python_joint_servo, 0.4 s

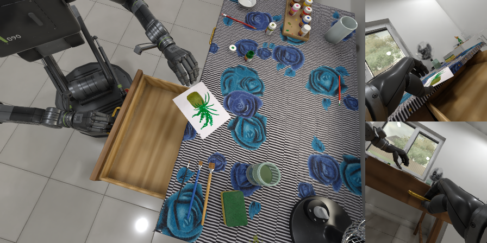R joints 21 26 -54 111 -160 -4 -174, 409 91 656, 41 75 -51, 37 37 85, 0, tips 16 42 123, 18 50 123, 6 45 123, -12 45 120, -27 55 108. L joints -23 28 30 137 10 -15 30, 441 392 773, 81 7 -58, -57 -5 -82, 36, tips 15 -21 125, 21 -72 125, 4 -73 125, -12 -73 122, -28 -75 109. Torso joints 114. Camera 713 187 1340, -24 21 -95, 48 88 7
right.servo_j([0.373, 0.454, -0.936, 1.933, -2.786, -0.065, -3.029])
right.gripper.move(0.000)
right.move_thumb(0.016, 0.042, 0.123)
right.move_index(0.018, 0.050, 0.123)
right.move_middle(0.006, 0.045, 0.123)
right.move_ring(-0.012, 0.045, 0.120)
right.move_little(-0.027, 0.055, 0.108)
left.servo_j([-0.403, 0.491, 0.525, 2.387, 0.167, -0.253, 0.527])
left.gripper.move(0.036)
left.move_thumb(0.015, -0.021, 0.125)
left.move_index(0.021, -0.072, 0.125)
left.move_middle(0.004, -0.073, 0.125)
left.move_ring(-0.012, -0.073, 0.122)
left.move_little(-0.028, -0.075, 0.109)
torso.move(0.114)

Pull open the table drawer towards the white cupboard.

right.servo_j([0.368, 0.455, -0.930, 1.945, -2.785, -0.052, -3.029])
right.move_thumb(0.016, 0.040, 0.123)
right.move_index(0.018, 0.051, 0.123)
right.move_middle(0.006, 0.046, 0.123)
right.move_ring(-0.012, 0.046, 0.120)
right.move_little(-0.027, 0.056, 0.108)
left.servo_j([-0.361, 0.420, 0.466, 2.343, 0.112, -0.225, 0.489])
left.move_index(0.022, -0.073, 0.126)
left.move_middle(0.004, -0.072, 0.126)
